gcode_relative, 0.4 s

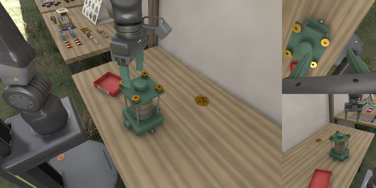R 366 -240 326, 0 0 -100, -83 -56 0, 72. Camera 206 -574 604, 34 63 -70, 86 -51 -4

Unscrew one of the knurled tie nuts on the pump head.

G91 G1 X4.6 Y7.3 Z-38.6 A-0.1 B0.2 C-48.6 S46.0
